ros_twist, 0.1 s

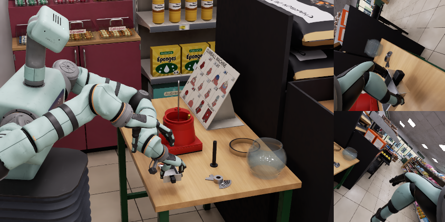R 469 -308 410, 19 13 -97, 96 16 21, 81, tips 13 -10 103, 18 89 104, 3 90 105. L 497 89 70, -12 33 -94, -94 -33 0, 56, tips 13 -3 105, 17 -74 108, 3 -69 105. Base. Camera 590 -1439 1037, -7 90 -42, 100 7 0

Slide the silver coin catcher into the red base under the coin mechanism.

right_twist: {linear: {x: 0.000, y: 0.000, z: 0.000}, angular: {x: 0.00, y: 0.00, z: 0.00}}
right_gripper: {position: 0.081}
right_thumb: {thumb_x: 0.000, thumb_y: 0.000, thumb_z: 0.000}
right_index: {index_x: 0.000, index_y: 0.000, index_z: 0.000}
right_middle: {middle_x: 0.000, middle_y: 0.000, middle_z: 0.000}
left_twist: {linear: {x: -0.068, y: 0.087, z: 0.184}, angular: {x: -0.30, y: 0.31, z: -0.75}}
left_gripper: {position: 0.041}
left_thumb: {thumb_x: 0.000, thumb_y: 0.000, thumb_z: 0.000}
left_index: {index_x: 0.000, index_y: 0.000, index_z: 0.000}
left_middle: {middle_x: 0.000, middle_y: 0.000, middle_z: 0.000}
cmd_vel: {linear: {x: 0.000, y: 0.000}, angular: {z: 0.00}}
